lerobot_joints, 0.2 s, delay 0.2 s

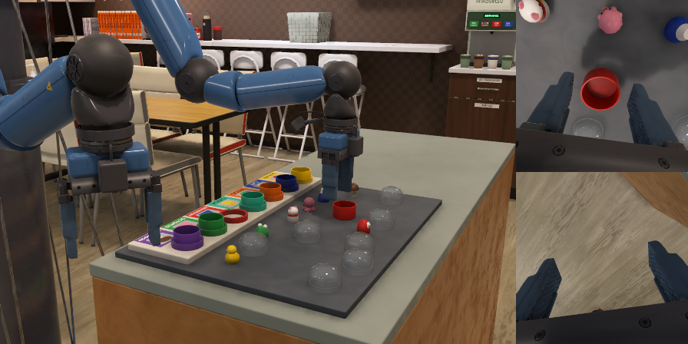R joints 5 16 99 0 -115 29, 515 -251 940, 0 0 -100, 56 83 0, 94. L joints 11 22 77 0 -99 -10, 561 308 869, 0 -1 -100, -1 100 -1, 59. Torso joints 737. Base. Camera 1062 -728 1226, -54 80 -27, 83 56 -1
{"right_j1.pos": 4.7, "right_j2.pos": 15.7, "right_j3.pos": 99.4, "right_j4.pos": 0.0, "right_j5.pos": -115.3, "right_j6.pos": 29.3, "right_grip.pos": 100, "left_j1.pos": 11.0, "left_j2.pos": 22.2, "left_j3.pos": 76.8, "left_j4.pos": 0.3, "left_j5.pos": -99.3, "left_j6.pos": -10.3, "left_grip.pos": 63, "t1.pos": 736.9, "forward.pos": 0.0, "left.pos": 0.0, "turn_left.pos": 0.0}

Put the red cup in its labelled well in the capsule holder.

{"right_j1.pos": 4.7, "right_j2.pos": 15.7, "right_j3.pos": 99.4, "right_j4.pos": 0.1, "right_j5.pos": -115.4, "right_j6.pos": 29.3, "right_grip.pos": 100, "left_j1.pos": 10.8, "left_j2.pos": 25.0, "left_j3.pos": 71.9, "left_j4.pos": 0.4, "left_j5.pos": -96.8, "left_j6.pos": -10.1, "left_grip.pos": 63, "t1.pos": 736.9, "forward.pos": 0.0, "left.pos": 0.0, "turn_left.pos": 0.0}
